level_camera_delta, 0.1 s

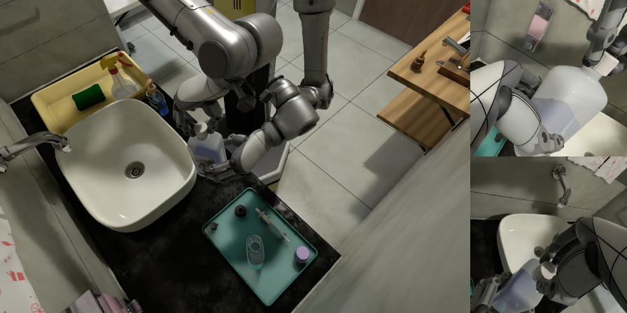R -93 483 368, 1 100 1, -100 0 8, 20, tips 16 34 133, 26 70 135, 7 70 135, -11 47 60. L -87 593 364, -85 46 24, 27 0 96, 51, tips 13 -16 134, 24 -83 135, 7 -84 136, -11 -84 132. Base. Camera 856, -4 85 52, 100 4 0

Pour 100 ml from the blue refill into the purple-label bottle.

R498499500499442500485t504538482i497479492m498481491r500499500 L500499500500500500485t502460488i499523495m499511497r500505500 B500500500
